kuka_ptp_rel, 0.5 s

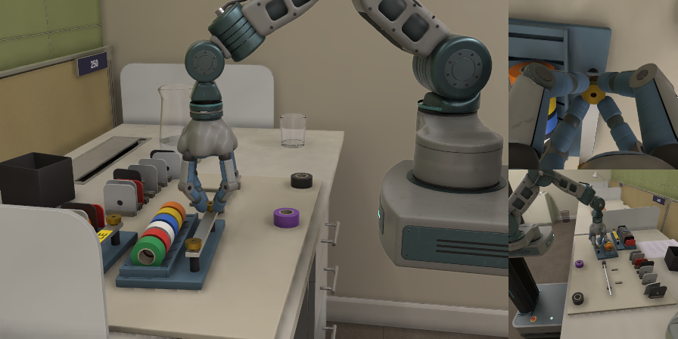R joints 86 -105 42 87 -1 51 -129, 492 -15 88, -1 0 -100, -86 51 1, 20, tips 0 -19 156, 19 0 157, 0 20 156, -19 0 157. Torso joints 569. Base. Camera 138 1038 480, 24 -93 -29, -97 -24 -1

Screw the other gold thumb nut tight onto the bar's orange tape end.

PTP_REL {A1 1.79, A2 -1.55, A3 1.01, A4 -1.51, A5 -0.05, A6 0.36, A7 56.29}
GRIP(5.5)
SET_thumb({thumb_x 0.0, thumb_y 2.7, thumb_z -1.6})
SET_index({index_x -4.1, index_y 0.0, index_z -3.0})
SET_middle({middle_x 0.0, middle_y -4.1, middle_z -3.1})
SET_ring({ring_x 4.1, ring_y 0.0, ring_z -3.0})
SET_torso({t1 1.9})
